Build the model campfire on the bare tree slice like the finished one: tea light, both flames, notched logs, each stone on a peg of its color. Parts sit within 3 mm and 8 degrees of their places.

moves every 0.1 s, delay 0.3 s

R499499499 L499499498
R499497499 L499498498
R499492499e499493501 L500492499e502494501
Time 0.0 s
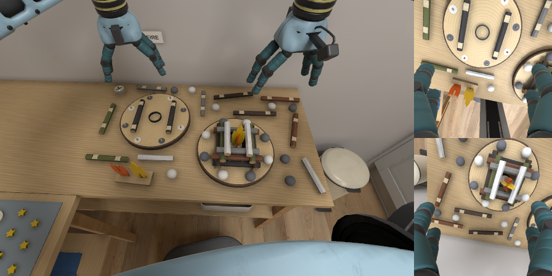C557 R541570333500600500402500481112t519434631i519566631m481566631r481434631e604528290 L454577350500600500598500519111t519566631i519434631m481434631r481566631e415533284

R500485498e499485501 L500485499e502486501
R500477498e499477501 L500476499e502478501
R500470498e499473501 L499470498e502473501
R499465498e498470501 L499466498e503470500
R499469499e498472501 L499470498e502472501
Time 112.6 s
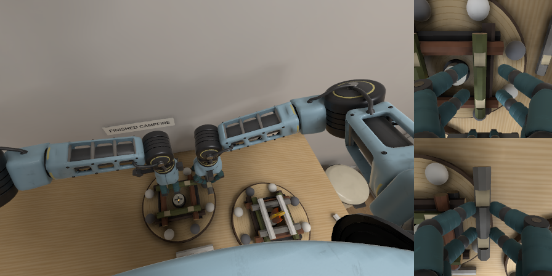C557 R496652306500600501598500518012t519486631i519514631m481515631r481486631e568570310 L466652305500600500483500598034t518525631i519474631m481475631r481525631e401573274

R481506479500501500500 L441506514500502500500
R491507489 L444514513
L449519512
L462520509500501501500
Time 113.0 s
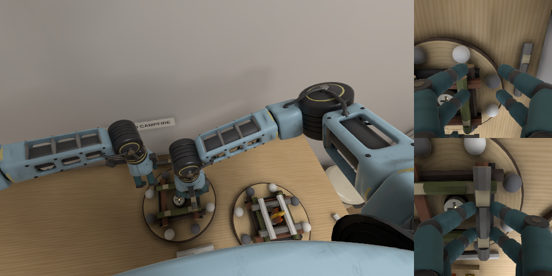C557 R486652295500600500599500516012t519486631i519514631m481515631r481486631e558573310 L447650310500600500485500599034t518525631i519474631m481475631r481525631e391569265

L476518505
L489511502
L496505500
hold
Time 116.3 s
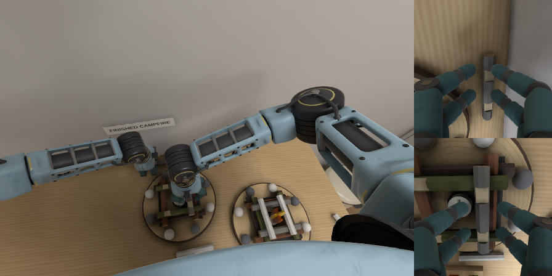C557 R485652294500600499599500517034t519475631i519525631m481525631r481475631e556573310 L447665327495597525487475596013t518515630i519486630m481486630r481516630e398577269

Lt500504502i500492503m500493503r500506503
L500500499t500511503i500484504m500485504r500513504
L498503498498500500500
L497506496496500499500
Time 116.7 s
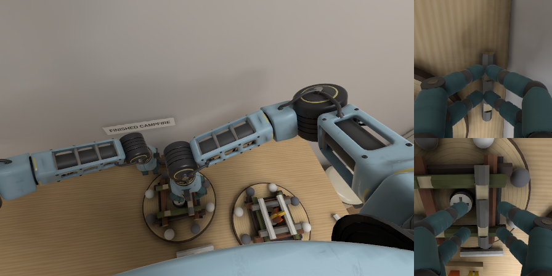C557 R485651294500600499599500517034t519475631i519525631m481525631r481475631e556573310 L448665327495597525487474596000t518509628i519496627m481494627r481507627e398577269

L497509496496500499500
L498509497497500499500
L499507498498500500500
L499504499
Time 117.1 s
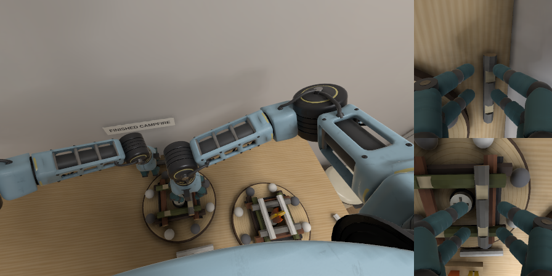C557 R485651294500600499599500517034t519475631i519525631m481525631r481475631e556573310 L447667326496597523487477596023t518520631i519481631m481480631r481519631e398577269

L497502497
L494501495
L487501490
L480501487
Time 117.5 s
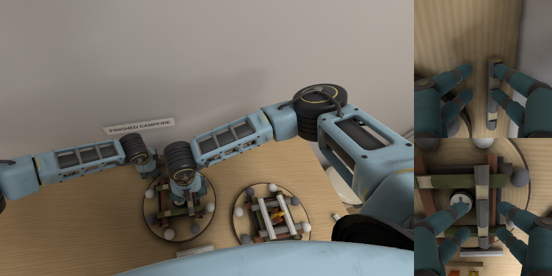C557 R485651294500600499599500517034t519475631i519525631m481525631r481475631e556573310 L446669326496598521487479597024t518520631i519480631m481479631r481521631e399578269

R500499499 L473501483r500500499e482492486
L470501481
L468501480t501500499
L469501481
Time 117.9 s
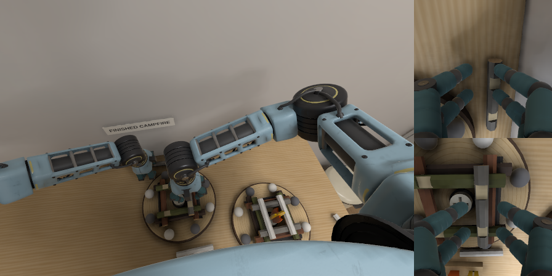C557 R485651294500600499599500517034t519475631i519525631m481525631r481475631e556573310 L442669323497598521487479597024t518521631i519480631m481479631r481521631e394577265

L472501482r500499500
L478500485
L485499490
L491498493t499500501r500500501
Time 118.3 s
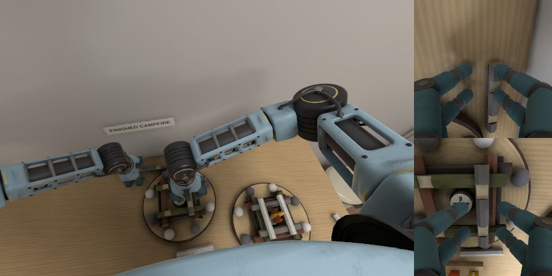C557 R485650294500600499599500517034t519475631i519525631m481525631r481475631e556573310 L431670317496598521487479597025t519521631i519480631m481479631r481521630e387574258

L496494497
L499490498
L500490499
hold
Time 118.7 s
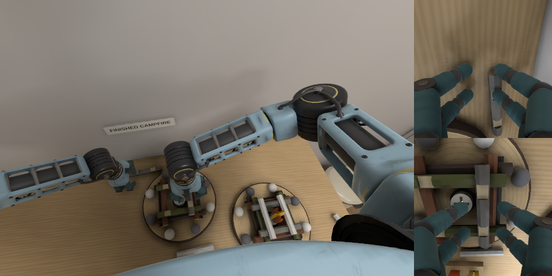C557 R485650294500600499599500517034t519475631i519525631m481525631r481475631e556573310 L426669313496598520487479597025t519521631i519480631m481479631r481520631e385573255

hold
hold
R508489501 L506491502498499500500t500504500i500495500m500496500r500504500
R517480504500499500500 L513483507495497499500
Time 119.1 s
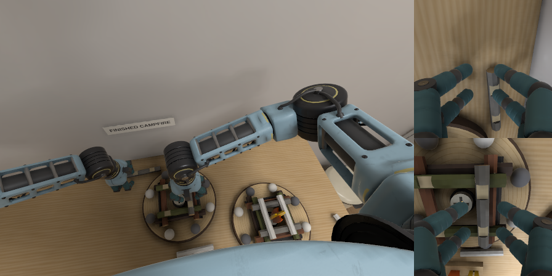C557 R485650294500600499599500517034t519475631i519525631m481525631r481475631e556573310 L425667313496598520487479597025t518521631i519480631m481479631r481521631e384572254

R534476508500498500500 L525483516490494497500m500496500
R550481513500497500500 L535490522485492496500
R562489516500496500500 L535501520485493497500
R567495517500496500500 L527507514489495498500
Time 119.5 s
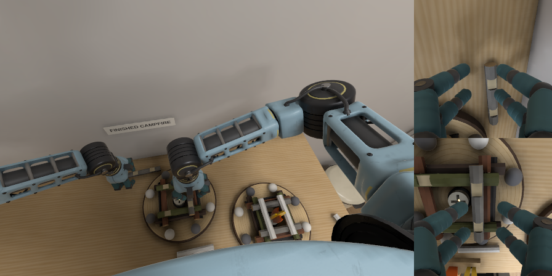C557 R490645296500600499598500518034t519475631i519525631m481525631r481475631e563570311 L429663316497599515484485597032t518524631i519476631m481476631r481524631e386571258

R568500515500496500500e563482480 L514507506
R568502513500496499500
R568503511500496499500
R569504509500496499500 L500500499
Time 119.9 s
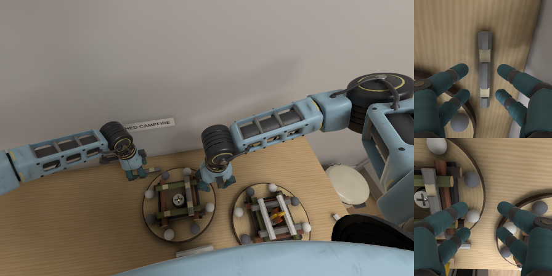C557 R511643301499600499597501523034t519475631i519525631m481525631r481475631e584564306 L438664321499600500477500597033t518525631i519475631m481475631r481525631e395574267

R570505506500496499500
R570505502500496499500 L500500500500500500500
R569504496500496499500
R568504492501496499500
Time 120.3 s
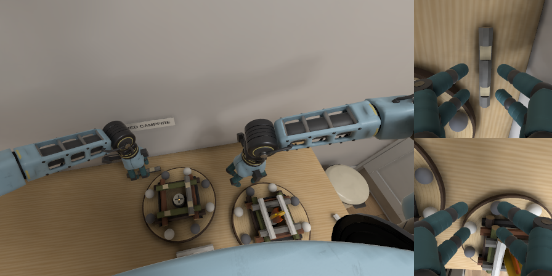C557 R535644305499600499596501527034t519475631i519525631m481525631r481475631e605559294 L439665321500600500477500597033t518525631i519475631m481475631r481525631e395575268

R567504486501496499500
R566504482500496499500
R564504476500496499500 L500499499
R563504471500496499500e512488429
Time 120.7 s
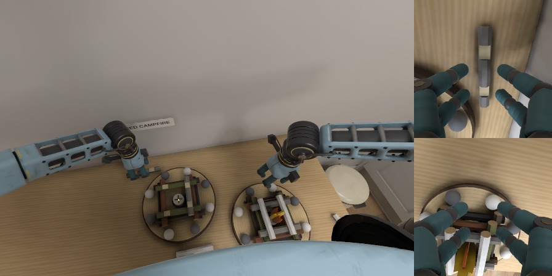C557 R559646304499600500595501532034t519475631i519525631m481525631r481475631e620556272 L438665321500600500476500597033t518525631i519475631m481475631r481525631e395575268

R560504466500496499500e506487428
R557504462500496500500
R555504459500496500500
R555505458500496499500
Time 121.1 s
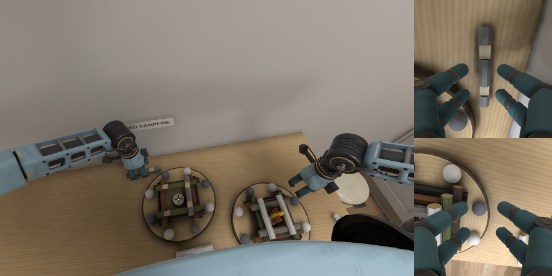C557 R581647295499600500593500537034t519475631i519525631m481525631r481475631e625551247 L438665321500600500476500597033t518525631i519475631m481475631r481525631e395575268

R554509458500496499500e488481455
R553515459500496499500 Le500497502
R548525463500497499500
R540533469500497499500
